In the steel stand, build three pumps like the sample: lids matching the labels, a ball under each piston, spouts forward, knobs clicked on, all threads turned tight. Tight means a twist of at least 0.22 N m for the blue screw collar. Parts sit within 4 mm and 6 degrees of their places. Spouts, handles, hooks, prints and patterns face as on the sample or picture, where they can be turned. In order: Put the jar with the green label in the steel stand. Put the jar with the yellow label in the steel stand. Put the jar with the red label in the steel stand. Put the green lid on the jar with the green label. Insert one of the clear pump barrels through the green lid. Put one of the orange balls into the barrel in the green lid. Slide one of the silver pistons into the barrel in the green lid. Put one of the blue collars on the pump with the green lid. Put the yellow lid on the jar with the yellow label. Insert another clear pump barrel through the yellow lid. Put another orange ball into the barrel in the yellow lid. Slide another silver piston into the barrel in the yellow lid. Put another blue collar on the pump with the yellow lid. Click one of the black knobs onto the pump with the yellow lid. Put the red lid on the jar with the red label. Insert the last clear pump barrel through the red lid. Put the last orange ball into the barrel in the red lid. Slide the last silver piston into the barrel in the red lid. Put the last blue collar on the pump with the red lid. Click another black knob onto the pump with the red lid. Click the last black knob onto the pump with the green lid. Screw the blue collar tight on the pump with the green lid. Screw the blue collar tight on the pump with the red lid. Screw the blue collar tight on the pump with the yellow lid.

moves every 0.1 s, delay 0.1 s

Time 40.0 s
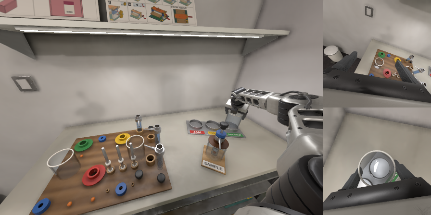C529 R626606403538585536568500427087e598543313 L392522280468554578593500538110e388518173 E466529

R500507501
R501508501
R501510500
R500511500
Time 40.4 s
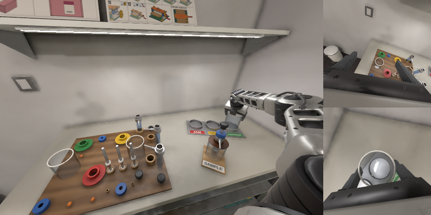C529 R626609404538585536569500427087e596544315 L392522280468554578593500538110e388518173 E466529

R500510500
R500509500
R500505500
hold
